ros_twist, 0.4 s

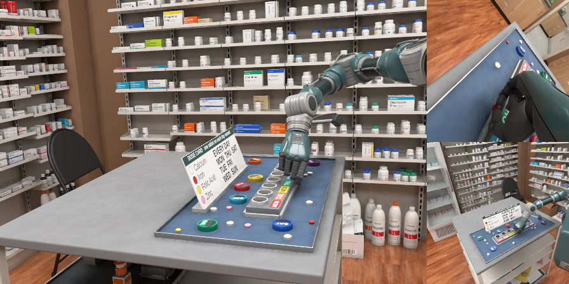R 390 -191 22, 13 -5 -99, 29 96 -1, 0, tips 18 35 106, 19 57 107, 7 43 70, -10 40 61, -21 40 55. Base. Camera 701 883 379, -9 -97 -21, -99 10 -5

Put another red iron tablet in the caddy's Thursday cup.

twist: {linear: {x: 0.128, y: -0.050, z: 0.032}, angular: {x: -0.01, y: 0.01, z: -0.10}}
gripper: {position: 0.000}
thumb: {thumb_x: -0.001, thumb_y: 0.003, thumb_z: 0.000}
index: {index_x: 0.000, index_y: 0.000, index_z: 0.000}
middle: {middle_x: 0.000, middle_y: 0.000, middle_z: -0.007}
ring: {ring_x: 0.000, ring_y: 0.001, ring_z: -0.006}
little: {little_x: -0.001, little_y: 0.002, little_z: -0.005}
cmd_vel: {linear: {x: 0.000, y: 0.000}, angular: {z: 0.000}}
